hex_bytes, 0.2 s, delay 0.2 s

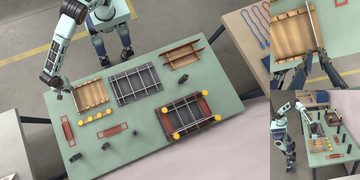R -418 1084 242, 1 100 0, -92 1 -39, 18. Base. Camera 2031, 2 98 22, 100 -2 0

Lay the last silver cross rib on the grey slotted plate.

7FC806800800800800DE9800800800
